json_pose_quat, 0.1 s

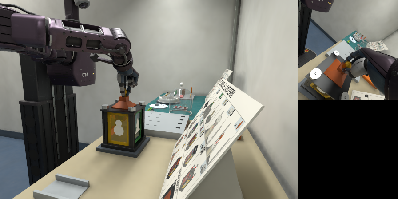R 373 -155 171, -5 9 -100, -8 99 9, 5, tips 15 33 103, 21 55 106, 4 45 103, -8 36 47, -18 35 43. Base. Camera 648 -771 287, -28 94 -20, 96 29 2
{"arm": {"position": [0.373, -0.155, 0.171], "rotation": [0.022, 0.041, -0.998, -0.045], "gripper": 0.005, "thumb": [0.015, 0.033, 0.103], "index": [0.021, 0.055, 0.106], "middle": [0.004, 0.045, 0.103], "ring": [-0.008, 0.036, 0.047], "little": [-0.018, 0.035, 0.043]}, "base": [0.000, 0.000, 0.000]}

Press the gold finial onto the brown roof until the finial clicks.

{"arm": {"position": [0.372, -0.155, 0.171], "rotation": [0.024, 0.042, -0.998, -0.045], "gripper": 0.000, "thumb": [0.016, 0.058, 0.091], "index": [0.017, 0.034, 0.097], "middle": [0.004, 0.036, 0.098], "ring": [-0.009, 0.036, 0.047], "little": [-0.018, 0.035, 0.042]}}
